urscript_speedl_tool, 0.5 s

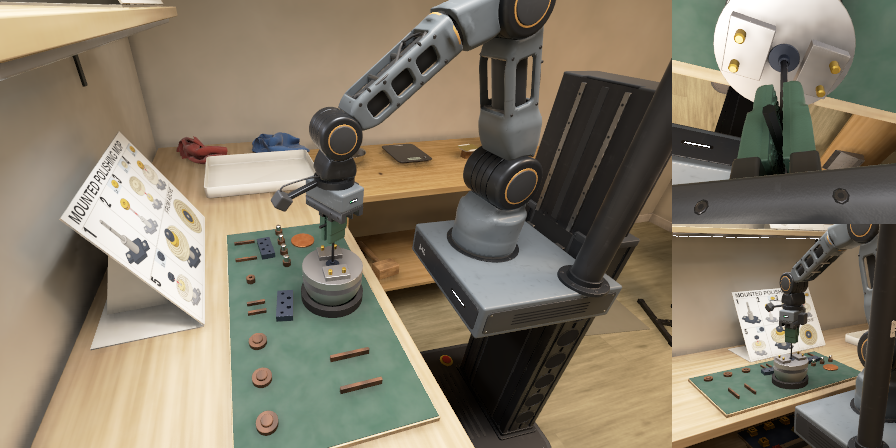R 3 358 550, 0 100 0, -68 0 73, 5. Base. Camera 526, 1 52 85, 100 -2 0

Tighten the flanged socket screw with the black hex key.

speedl(in_tool([0.000, -0.001, 0.001, 0.01, -0.01, 0.00]), a=5)
rq_move(137)
set_base([0.000, 0.000, 0.000])
